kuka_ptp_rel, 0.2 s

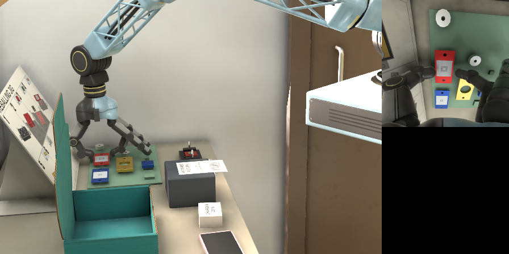R joints -56 63 -35 79 39 52 135, 702 451 23, -2 -3 -100, -56 -82 3, 40, tips 0 -33 158, 30 124 157, 0 31 160, -30 124 157. Torso joints 585. Camera -705 1350 642, 72 -62 -31, -66 -75 -3

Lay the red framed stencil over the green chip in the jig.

PTP_REL {A1 0.12, A2 0.21, A3 0.04, A4 -0.30, A5 0.01, A6 0.06, A7 0.05}
GRIP(44.9)
SET_thumb({thumb_x 0.0, thumb_y -2.6, thumb_z -0.2})
SET_middle({middle_x 0.0, middle_y 2.3, middle_z -0.1})
